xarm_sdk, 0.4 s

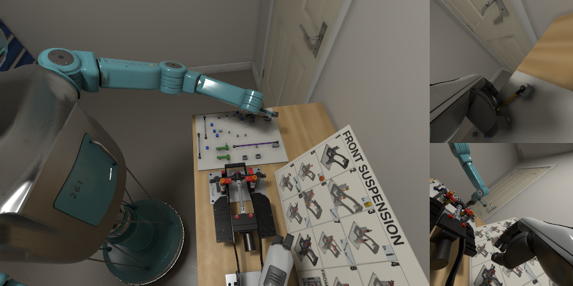R 631 -144 145, 35 45 -82, 29 79 55, 12, tips 15 33 124, 21 60 125, 4 60 125. L 609 391 4, 0 0 -100, -13 -99 0, 4, tips 17 -33 107, 18 -60 108, 6 -43 74. Base. Camera 507 -228 732, -7 55 -83, 100 4 -6
right.set_servo_cartesian([631.1, -144.5, 144.6, 146.4, 8.4, 154.4])
right.set_gripper_position(107)
right.move_thumb(14.8, 32.8, 124.3)
right.move_index(21.5, 59.7, 125.1)
right.move_middle(4.1, 60.1, 125.0)
left.set_servo_cartesian([609.2, 390.9, 3.6, -180.0, 0.0, -7.2])
left.set_gripper_position(34)
left.move_thumb(17.3, -33.1, 106.5)
left.move_index(18.4, -60.5, 107.5)
left.move_middle(6.2, -43.4, 73.8)
base.move(0.0, 0.0, 0.0)

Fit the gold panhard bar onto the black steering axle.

right.set_servo_cartesian([630.9, -144.5, 145.1, 146.4, 8.4, 154.5])
right.set_gripper_position(105)
right.move_thumb(15.0, 32.9, 123.8)
right.move_index(21.5, 59.9, 125.2)
right.move_middle(4.1, 60.3, 125.1)
left.set_servo_cartesian([610.0, 390.4, 3.0, -180.0, 0.0, -7.2])
left.set_gripper_position(0)
left.move_thumb(17.3, -38.1, 106.6)
left.move_index(18.0, -55.6, 107.8)
left.move_middle(6.1, -43.4, 74.0)
base.move(0.2, 0.1, 0.0)
